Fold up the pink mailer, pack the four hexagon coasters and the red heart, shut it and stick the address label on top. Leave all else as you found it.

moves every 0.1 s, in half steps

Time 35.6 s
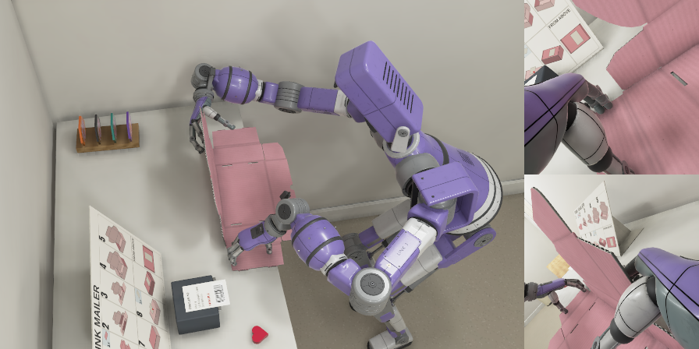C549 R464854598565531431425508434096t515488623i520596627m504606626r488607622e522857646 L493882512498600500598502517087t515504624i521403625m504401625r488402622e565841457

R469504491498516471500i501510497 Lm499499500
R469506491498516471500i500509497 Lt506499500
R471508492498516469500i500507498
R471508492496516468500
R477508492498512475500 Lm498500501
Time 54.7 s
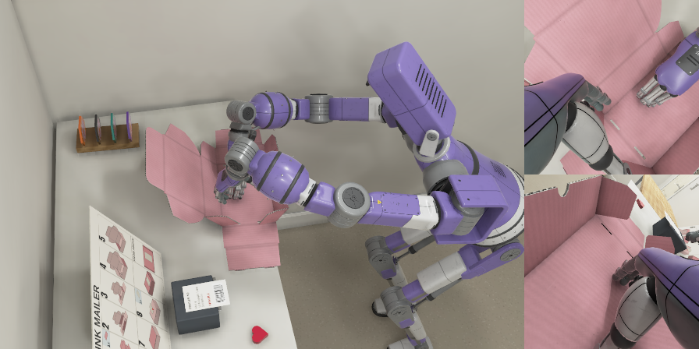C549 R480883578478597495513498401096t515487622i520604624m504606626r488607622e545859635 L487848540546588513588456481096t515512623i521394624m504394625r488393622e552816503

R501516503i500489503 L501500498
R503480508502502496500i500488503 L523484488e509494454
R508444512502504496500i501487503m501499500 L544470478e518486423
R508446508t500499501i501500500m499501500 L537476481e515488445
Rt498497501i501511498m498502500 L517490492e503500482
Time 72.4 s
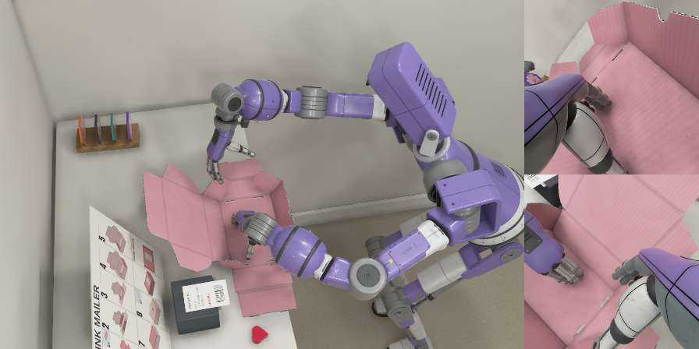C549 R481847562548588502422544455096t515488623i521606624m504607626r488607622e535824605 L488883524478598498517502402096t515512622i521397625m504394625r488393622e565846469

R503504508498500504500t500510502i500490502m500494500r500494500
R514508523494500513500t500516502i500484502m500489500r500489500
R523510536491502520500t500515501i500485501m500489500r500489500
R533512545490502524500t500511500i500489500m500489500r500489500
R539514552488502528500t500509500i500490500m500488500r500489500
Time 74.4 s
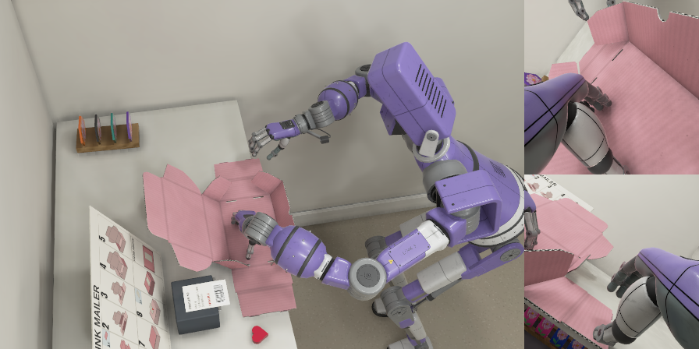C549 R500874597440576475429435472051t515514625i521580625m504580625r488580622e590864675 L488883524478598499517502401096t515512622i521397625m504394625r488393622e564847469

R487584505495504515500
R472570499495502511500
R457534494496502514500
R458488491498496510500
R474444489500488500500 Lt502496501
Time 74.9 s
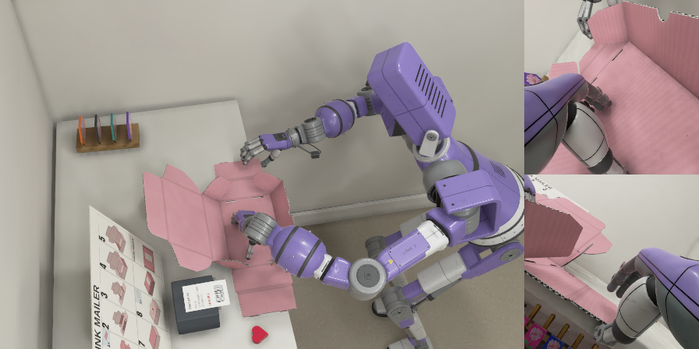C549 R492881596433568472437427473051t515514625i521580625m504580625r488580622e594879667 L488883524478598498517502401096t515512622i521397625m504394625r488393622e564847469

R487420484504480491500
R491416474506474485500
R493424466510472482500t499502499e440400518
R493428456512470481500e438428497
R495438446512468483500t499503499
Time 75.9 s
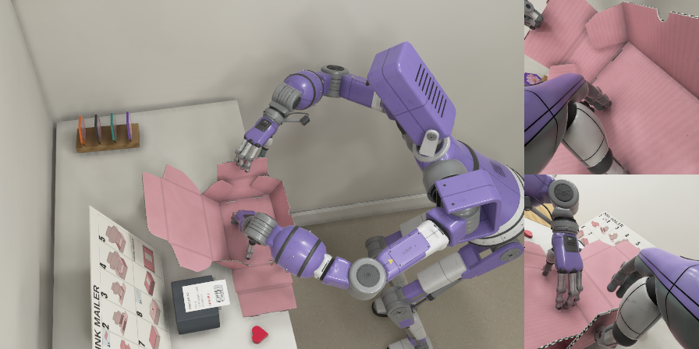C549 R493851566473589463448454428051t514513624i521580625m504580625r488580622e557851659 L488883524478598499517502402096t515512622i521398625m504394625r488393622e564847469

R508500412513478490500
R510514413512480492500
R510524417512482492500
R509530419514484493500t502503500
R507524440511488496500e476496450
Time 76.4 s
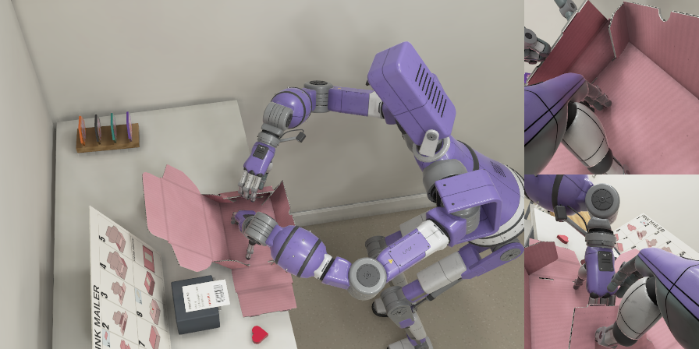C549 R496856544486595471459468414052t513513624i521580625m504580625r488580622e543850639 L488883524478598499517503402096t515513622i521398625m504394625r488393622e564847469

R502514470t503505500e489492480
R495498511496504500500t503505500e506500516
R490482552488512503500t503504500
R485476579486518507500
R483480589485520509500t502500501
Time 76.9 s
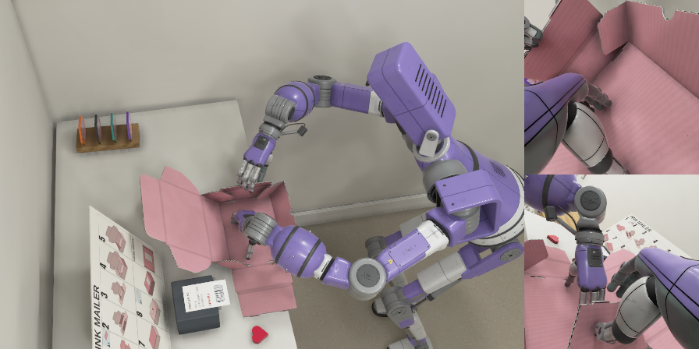C549 R495852554480592467454461420047t516518624i521580625m504580625r488580622e546850645 L488883524478598499517503402096t515512622i521398625m504394625r488393622e564847469

R485490589485522509500t501499501
R487502590485524509500t501498501r500499500
R488514588487526510500t500498500 Li502512503
R491524586487528510500t499498499
R494522565490522509500t499498499e561494555 Li502511503
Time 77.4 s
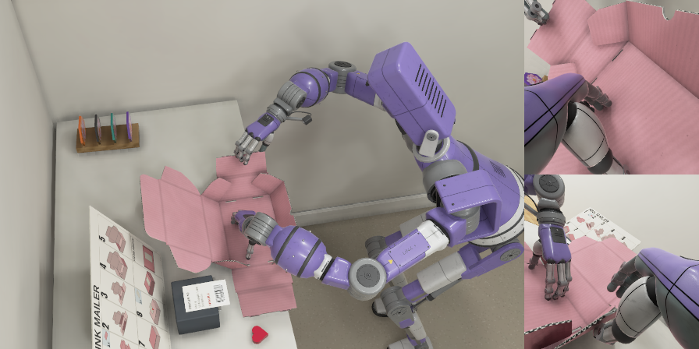C549 R492854577463585462442447439049t516516624i521580625m504580625r488580622e564852665 L488883524478598499517503402096t515512623i521398625m504394625r488393622e564847469

R496512529
R496504505498502499500
hold
hold
R498502499
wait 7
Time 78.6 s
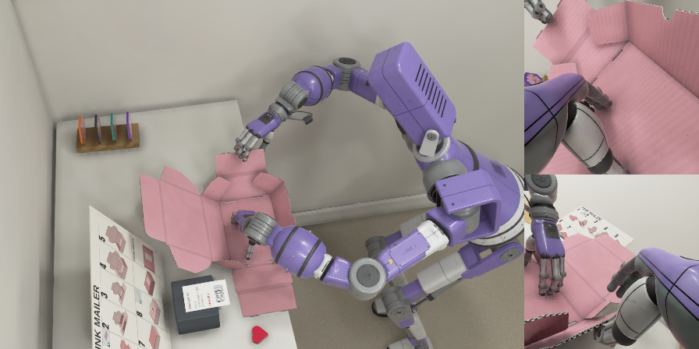C549 R492854579462584461441445441051t515514624i521580625m504580625r488580622e568851668 L488883524478598499517502402096t515512623i521398625m504394625r488393622e564847469

R499502539t500497500i500502500m500502500r500503500 L505480498t502496500
R498502571t500492500i500508500m500508500r500508500 L510442498
R500500555t500486500i500513500m500513500r500514500 L508444501t500501500i500501500
R501500518t500483500i500517500m500517500r500516500 L504478502t498502500i499489497
Rt500482499i500514500m500518500r500517500 Lt498502501i498487497
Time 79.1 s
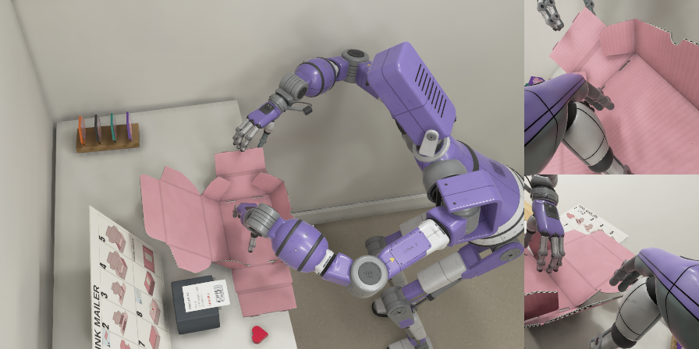C549 R492855589462584461441445441082t515499624i521595625m504595625r488595622e574847674 L490874524479598498517502402096t516510623i522401626m504394625r488393622e564843468

Rt500486499i500510500m500514500r500514499 Lt499502500
L502500501i499496499
Ri500505499
R502500501r500501500
R504500502
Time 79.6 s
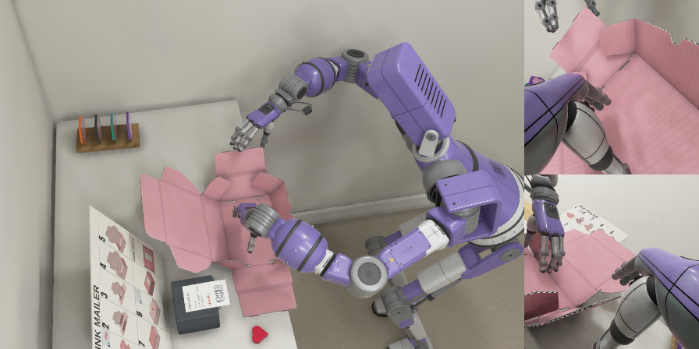C549 R492855589462584461441446441096t515488623i521606624m504606625r488607621e574847674 L490874524479598498517502402096t515512623i521395624m504394625r488393622e564843468

hold
hold
hold
R503464503 L510468491504490495500t500490501i500505501m500506500r500505500
R505430504502498501500 L524436480510482491500t500484501i500511501m500511500r500511500
R507426490506492501500 L530436472514476489500t500484501i500512501m500512500r500511500e524474465
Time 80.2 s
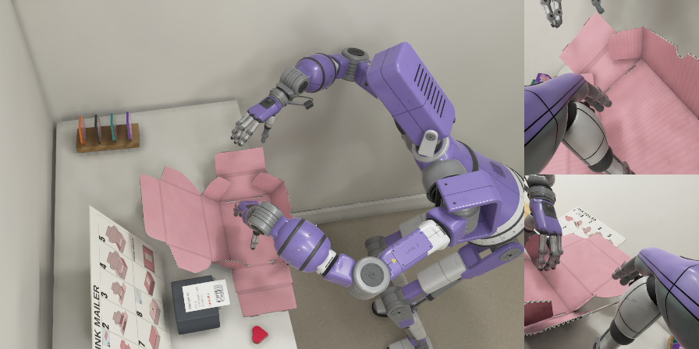C549 R492847590462584461441446440096t515488623i521606624m504606625r488607621e574845673 L492867522482598500524504403089t515504624i521400626m504399625r488398622e566840465

R501444472511484500500 L530456467515472485500t500487500i500511500m500512500r500511500e527482464
R497472462515478500500 L528466466516472483500t500488500i500511500m500512500r500511500e531490463
R495494456517474501500 L530466465518472484500t500493500i500511500m500512500r500511500
R497502457518474503500 L532466466517470486500i500499500m500503500r500506500
R497502457518474503500 L532472466515468487500t500489499i500503500m500501500r500505500
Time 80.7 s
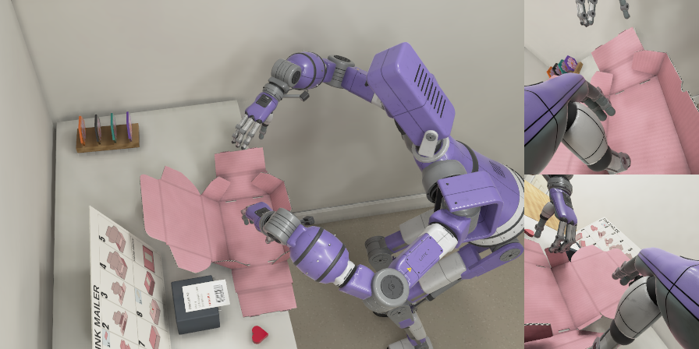C549 R492840580469589466456455422096t515488623i521606624m504606625r488607621e560845663 L501856513495599512551513415057t515488624i521416626m504416625r488415622e575837455

R495504456517474501500 L529482464510468491500t500499500m500502500r500502500
R495504456517474501500 L529490464509466495500t500499500i500503500m500505500r500505500
R497504457519474502500 L529498464507466499500i500504500m500505500
R497502457519474502500 L528502466504464502500t500492500i500504500m500501500
R496504455519474502500 L528502466504464502500t501481497i500510499m500503499
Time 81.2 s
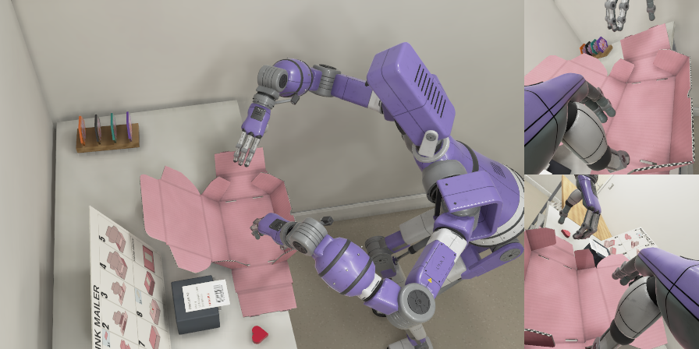C549 R491841569475594475478470407096t515488623i521606624m504606625r488607621e548843650 L509854504493598518576517437050t515484624i521419626m504420625r488420622e589837444

R495504456519474502500 L528502466504464502500t500501500i500501500m500501500
R497504457517474501500e470474448 L528502466504464502500e557488475
R497504457517474501500 L528502466504464502500
R497504457519474502500 L527502468504464502500
R496506455519474502500 L525504467504464502500t500502500
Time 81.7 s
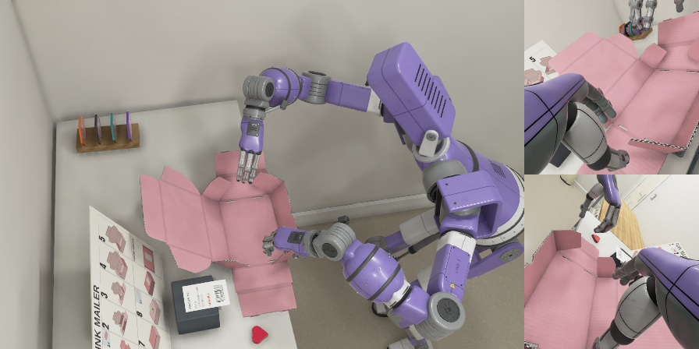C549 R490843557479597486502486401096t515488623i521606624m504606625r488607621e539836634 L516854495485597518592520467049t515485624i521421626m504420625r488420622e604835437

R495514452517474501500 L526506465503464503500
R493524451516476503500 L526512465501468507500
R490548457510484502500 L522520468499472517500
R489574460504494502500 L519530471498476525500
R488588468502498501500 L515536476495484531500
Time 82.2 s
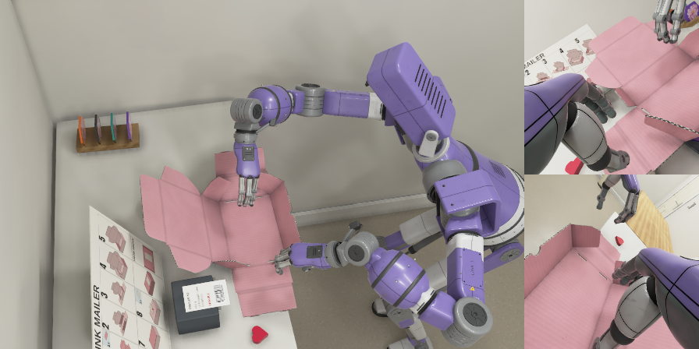C549 R488853545481598494520498402096t515488623i521606624m504606625r488607621e535837619 L521859485469594512595532495050t515486624i521420626m504421625r488420622e620835434

R488588477 L511540481492488534500
R489590486e505542498 L511542481492488534500
R490590493e508540506 L511542481492490534500
R492574499 L510550482493492532500
R496558500 L509560484494492530500
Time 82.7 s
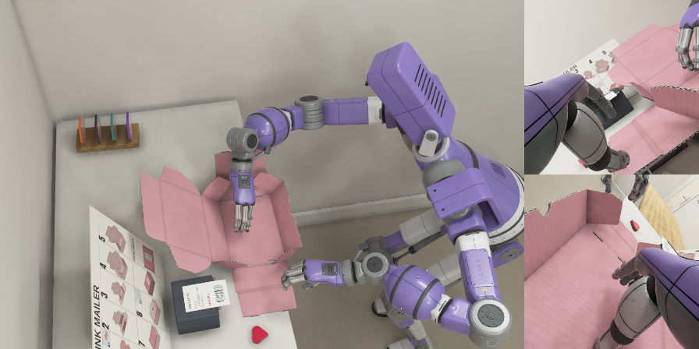C549 R485877542480598494521498402096t515488623i521606624m504606625r488607621e536848618 L523870479441580502580559501050t515486624i521420626m504421625r488420622e631836433

R498540499 L500570489494494524500
R500530500 L487578494497498516500
R500524500 L468556493498500514500
R500520500 L456518490499500517500
R499522502 L462472492500506509500
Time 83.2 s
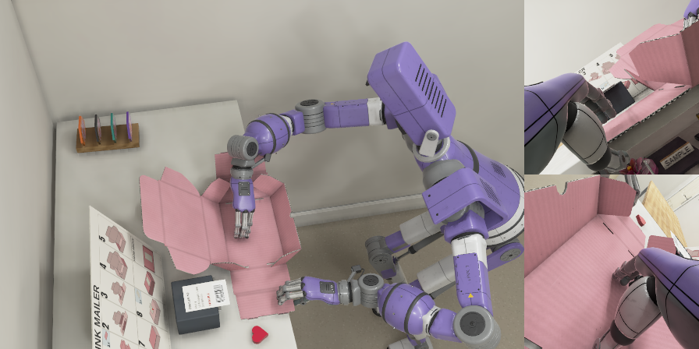C549 R485883542479598494520498402096t514487622i521606624m503605625r488607621e537851618 L518884477427568499568573501050t515486624i521420626m504421625r488420622e626845434

Rm501502501 L476434500500514496500
Rt501502501 L485418509498520488500
L485422520498524484500
Rt502502501 L483434525498524484500e491472496
R497522501t502502501m501503500 L479440532498526484500e477476499
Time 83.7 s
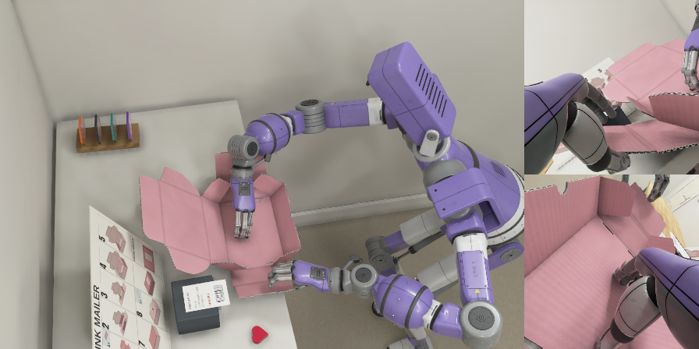C549 R485883542479598493520497402096t514487623i521606624m503605625r488607621e537852618 L513866481435575510574566488052t515488624i521420626m504421625r488420622e626838434

L477448538496526483500t499497500e466478498
Rt502503501m501503500 L475452548496528483500
L473456558495530482500t500497500
Rm501504500 L471462568493532482500t500496500
Rt502503501 L468468580493532482500t501496500
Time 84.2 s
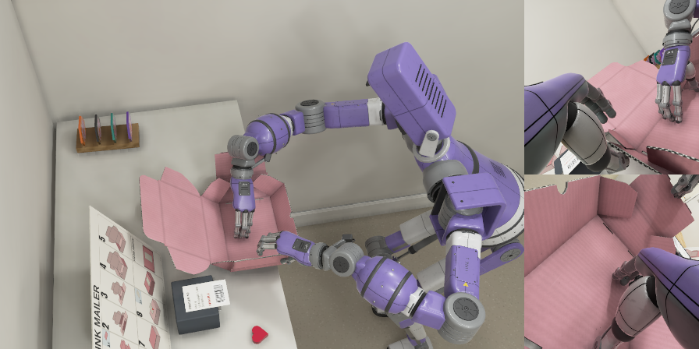C549 R485883542479598493520497402096t514487623i521606624m504605625r488607621e537852618 L508853496452585522577552464052t514487624i521420626m504421625r488420622e611831435

Rt503503501 L470482583492528483500
Rt504503501m501504500 L472494586493524486500
Rt503504501 L472506584493522486500t502497500
Rt503504502 L474518580490520487500
L476526577490516487500e429486543
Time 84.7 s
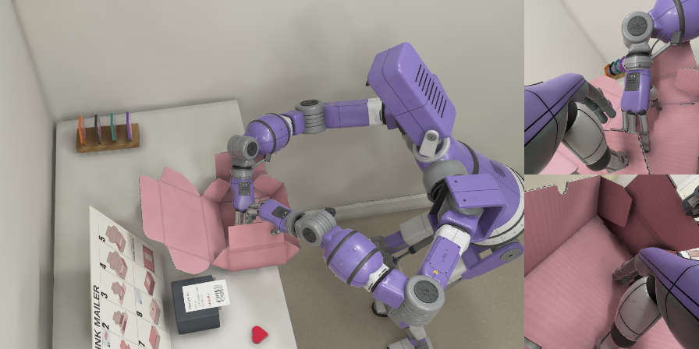C549 R485883542479598494520498402096t515486622i521606624m504606625r488607621e537851618 L502853518470593523572538442051t514486624i521420626m504421625r488420622e589827444

Rt503505502 L477530573492514488500
Rm501504500 L484522547494510493500t503496500
L494512513
L505490467504492506500t503497500
L515476435510484511500
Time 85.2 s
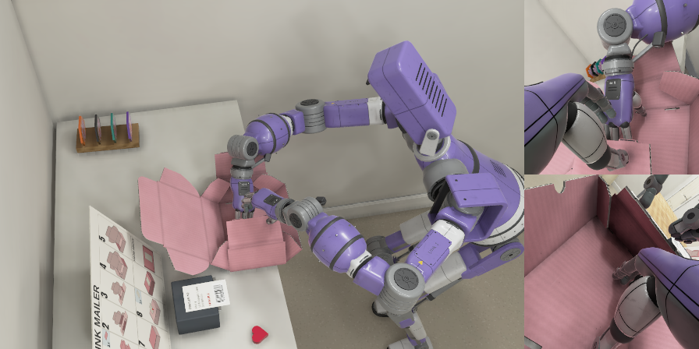C549 R485883542479598494520498402096t515487623i521606624m504607625r488607621e537851618 L500855526475595521571533437047t516483624i521420626m504421625r488420622e582826449

Rt503505501 L521476417511482514500
L523484412511480514500t501501501
L522494414510478513500
Ri499499500m501502500 L523506412510476513500t501502500
L524520414509474515500t500502500
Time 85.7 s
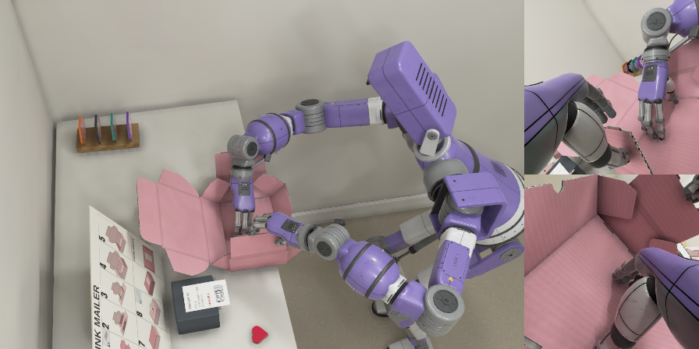C549 R485883542479598494520498402096t515487622i521606624m504608625r488607621e537851618 L506851503458588524576548456048t517484625i521420626m504421625r488418622e604830437

Rt504506502m501501500 L525528422507474514500t499502500r500503499
Rt504507502m501501501 L515524454506482507500t498502500
Rt504508502 L505510485
Rm501501501
Rt504509503i500498501m501500501
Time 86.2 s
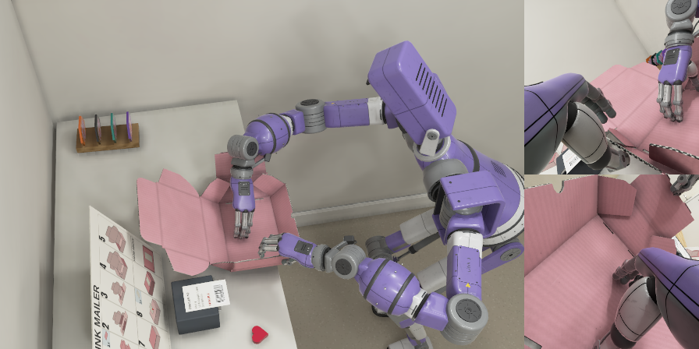C549 R485883542479598494521498402096t515487622i520606624m504608625r488607621e537851618 L509854492449584521577555468051t515486625i521420626m504421625r488421621e615833435

Rt504507502
Rt504506501
Rt503505501m501499500 L494502498
Ri501499500
L494504498
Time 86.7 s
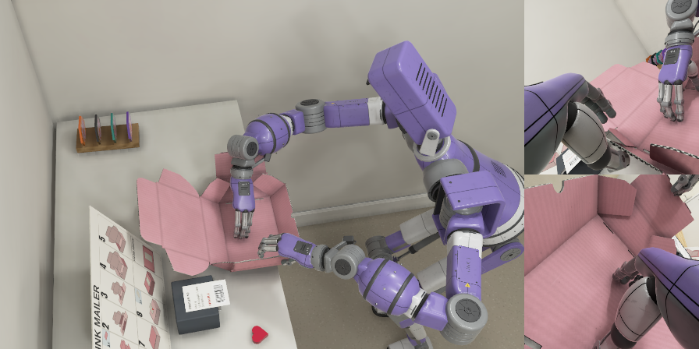C549 R485883542479598494521498402096t515487622i521606624m504608625r488607621e537851618 L509855492450584521577555468051t515486625i521420626m504421625r488421621e615833435

Rm501498501
hold
Ri501497501
Ri501496501m501497501
Rt503505501i501495502
Ri500494502
Ri500492502
Ri500492502
Ri500491502m500497500
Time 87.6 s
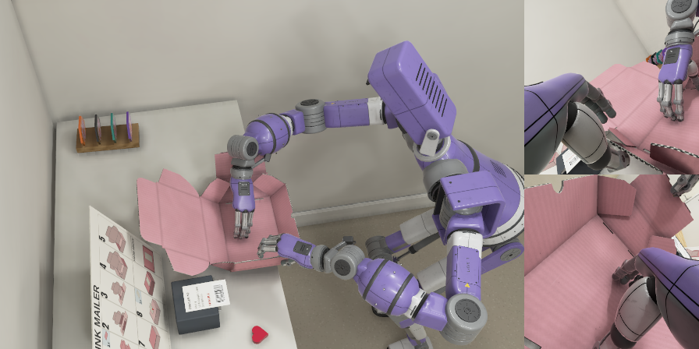C549 R485883542479598494521498402096t515486622i521605624m504607625r488607621e537851618 L509855492450584521577555468051t515486625i521420626m504421625r488421621e615833435

Ri500490503 L503500488t500504500i500496500m500496500r500495500
Ri500489503m500497501 L518498453t500509500i500491500m500490500r500490500
Ri501488503 L528486431t500514500i500486500m500485500r500485500
Ri501487503m500498501 L522450455t500517500i500485500m500483500r500486500
L507426499498500495500t500516499i500486500m500485500r500488500
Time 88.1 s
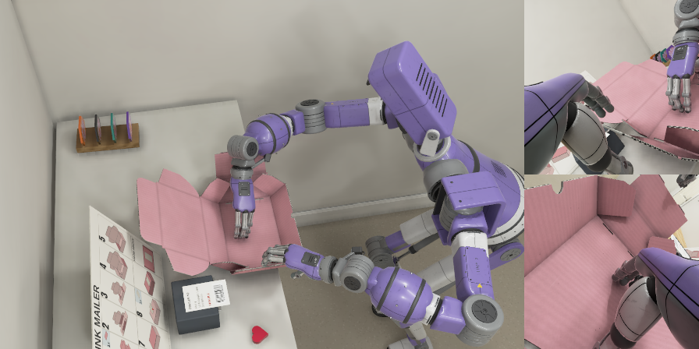C549 R485883541479598493521498402096t515486622i521603625m504605626r488607621e537851618 L514850482449584521577555468078t515500625i521407626m504406626r488407621e623831433

Re502508501 L495442537494496484500r500492500e461476505
L490472559491490474500i500495499r500493500e431472509
Rm500500499 L485496565491486470500e420470518
L484514567491486470500
Rt503506501 L488524569490484472500
